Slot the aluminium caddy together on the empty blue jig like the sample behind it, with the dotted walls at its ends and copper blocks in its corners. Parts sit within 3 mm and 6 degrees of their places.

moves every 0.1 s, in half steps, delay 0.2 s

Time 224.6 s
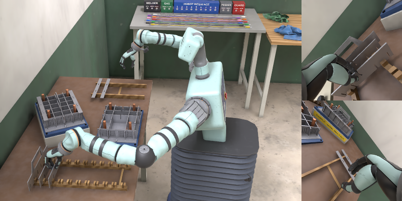C531 R467735728500600500402500479031t513517604i518561605m503561605e554713763 L398761541491600501600509498000t513466604i518455605m503454606e496727517

L514404503502504500500
L527408509500512500500
L550442517500522500500
L572478526500532500500
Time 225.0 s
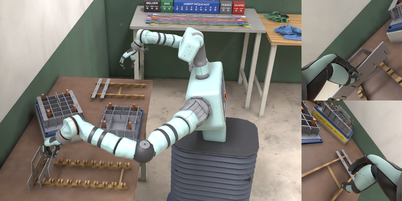C531 R467735728500600500402500479031t513517604i518561605m503561605e554713763 L399744541492600504600509497000t513466604i518455605m503455605e495719517

L581494529500536500500
L581496529502536498500
L579496530502538498500
L577498536500538498500
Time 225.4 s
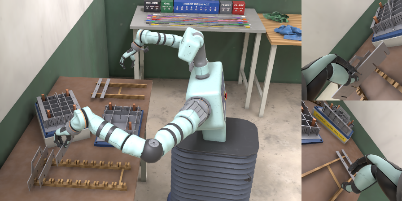C531 R467735728500600500402500479031t513517604i518561605m503561605e554713763 L413737547492600505597509476000t513466604i518455605m503455605e504714510

L570498541500538498500
L566498547502538498500
L561498553502536498500
L556498558500536498500
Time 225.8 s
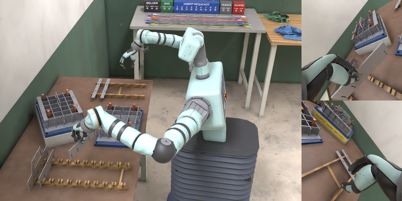C531 R467735728500600500402500479031t513517604i518561605m503561605e554713763 L429736555494600507586509450000t513466604i518455605m503455605e514709504

L552498564500538498500
L547498571502538498500
L540498577502538498500
L534496582500538498500
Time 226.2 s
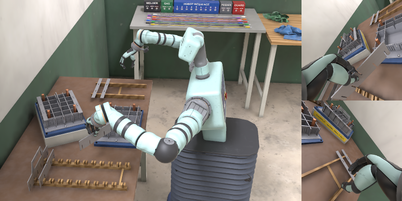C531 R467735728500600500402500479031t513517604i518561605m503561605e554713763 L441736567496600508570508429000t513466604i518455605m503455605e515709504

L529496587500536498500
L527496593502536500500
L524496595502536500500
L525496593502536500500
